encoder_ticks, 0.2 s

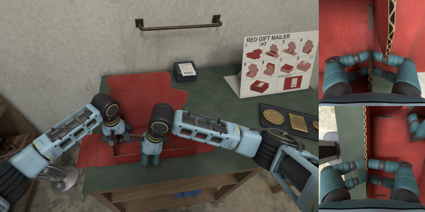R joints 48 26 -69 107 59 -85 71, 385 4 36, -1 26 -97, 100 0 -1, 0, tips 19 -14 106, 19 -1 103, -19 -1 102, -19 -14 106. L joints 48 25 -61 84 51 -93 -42, 492 114 -2, 1 0 -100, 1 100 0, 0, tips 19 6 109, 19 -9 109, -19 -8 107, -19 7 107. Torso joints 654. Base. Camera 127 -10 593, 66 -9 -74, -14 -99 0
2591,2345,1257,3264,2724,1080,2859,0,19,-14,106,19,-1,103,-19,-1,102,-19,-14,106,2592,2328,1356,3008,2631,994,1570,0,19,6,109,19,-9,109,-19,-8,107,-19,7,107,654,0,0,2048

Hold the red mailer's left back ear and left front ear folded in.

2586,2347,1255,3257,2721,1089,2851,0,19,-8,102,19,-6,100,-19,-5,101,-19,-3,99,2593,2323,1355,2996,2633,995,1565,5,19,10,109,19,-13,109,-19,-12,107,-19,11,107,654,0,0,2048
